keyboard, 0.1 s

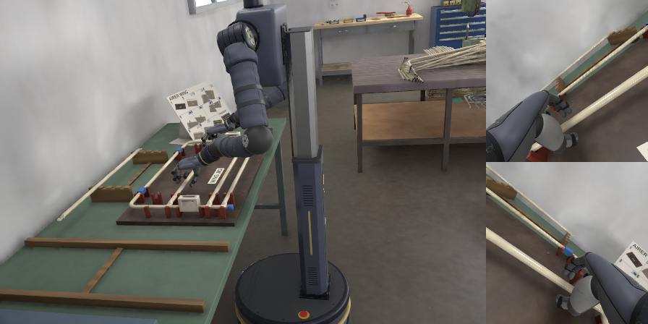R -230 698 1950, -33 94 7, -92 -34 20, 38, tips 15 20 125, 24 73 126, 6 73 125, -10 41 64, -22 40 58. L -310 696 1577, -33 94 7, 92 34 -20, 38, tips 15 -20 125, 23 -73 126, 7 -73 125, -10 -40 64, -22 -40 57. Base. Camera 1562, -4 37 93, 99 11 0

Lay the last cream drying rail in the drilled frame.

R> d1 r1 s1 ring 0 0 1 L> d1 r1
